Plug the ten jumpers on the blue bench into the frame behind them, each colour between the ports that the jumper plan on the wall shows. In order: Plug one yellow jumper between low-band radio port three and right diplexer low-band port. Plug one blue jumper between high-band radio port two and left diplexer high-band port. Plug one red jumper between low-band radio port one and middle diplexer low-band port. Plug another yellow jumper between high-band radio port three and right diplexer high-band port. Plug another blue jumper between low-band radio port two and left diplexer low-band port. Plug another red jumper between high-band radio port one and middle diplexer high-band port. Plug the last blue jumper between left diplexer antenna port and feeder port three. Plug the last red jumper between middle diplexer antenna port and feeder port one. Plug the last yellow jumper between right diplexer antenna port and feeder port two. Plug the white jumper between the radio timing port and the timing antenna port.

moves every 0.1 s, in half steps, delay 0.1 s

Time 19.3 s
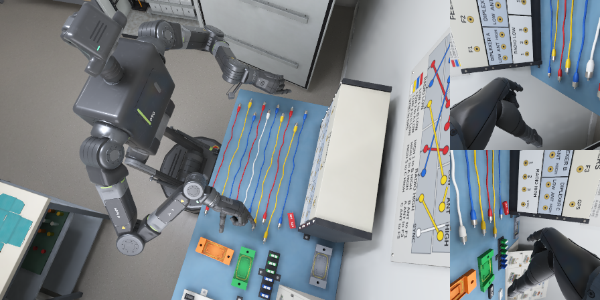C569 R480748270513564425599500517072t515488623i515605624m506543574r490540566l479539559e389741262 L525747412554564555429500570072t515512623i515394624m506456575r490460566l478461560e456741471

hold
hold
hold
R500496500
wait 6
R510500497500506500500t500503501i500491502 L507500483500494500500t500497501i500503501
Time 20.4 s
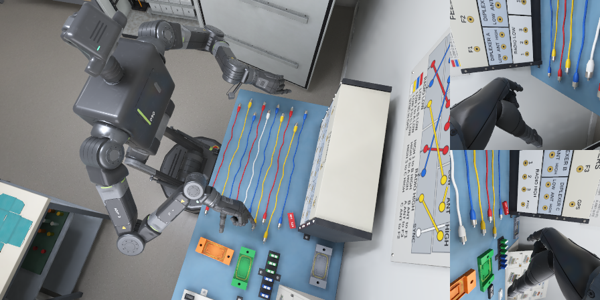C569 R481747270513564425599500517072t515488623i515605624m506543574r490540566l479539559e390741262 L525747412554564555429500570072t515512623i515394624m506456575r490460566l478461560e456741471

R523502495500514500500t500509502i500486502 L515502462500488500500t500491502i500508502
R543506491500524500500t500511501i500484501 L525504433500480500500t500489501i500511501
R557506486500532500500t500511500i500489500 L531506413500474500500t500489500i500513500
R565506486500536500500t500510500i500489500 L535506399500470500500t500490500i500511500
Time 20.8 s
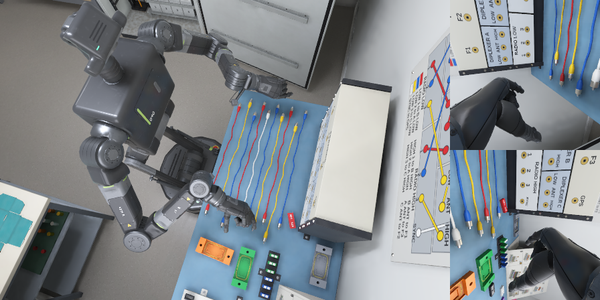C569 R486748268503564424600500504053t515498625i515589626m506543574r490540566l479539559e401744268 L529748402548564560422500562056t515502625i515405626m506456575r490460566l478461560e463747452

R563508486500534500500t500511500i500489500 L536508401500470500500t500489500i500512500
R555522489499532498500t500512500i500489500 L533516412500472500500t500488500i500513500
R545538490499528498500t500510500i500488500 L530530428500474500500t500489500i500512500
R532562494500522500500t500510500i500488500 L527556454499480498500t500490500i500512500
